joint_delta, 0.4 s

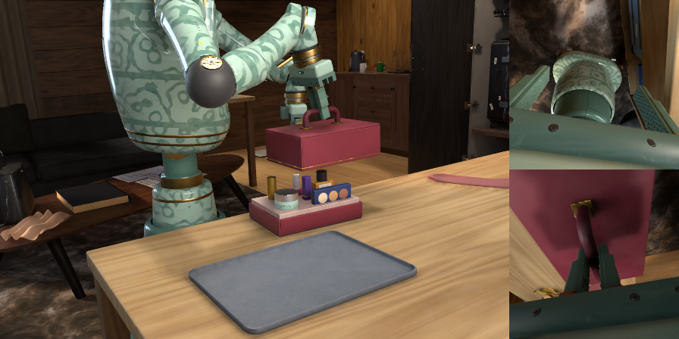R joints 17 55 -16 137 100 -123 -114, 363 -278 241, 25 11 -96, -43 90 -1, 13. L joints 58 18 -86 105 90 -112 121, 346 22 114, 0 0 -100, 0 -100 0, 110. Torso joints 371. Base. Camera 148 -1405 394, 5 97 -24, 100 -6 -5

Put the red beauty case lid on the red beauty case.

R508499493498503495506487 L499502502499499502496500 B465486467
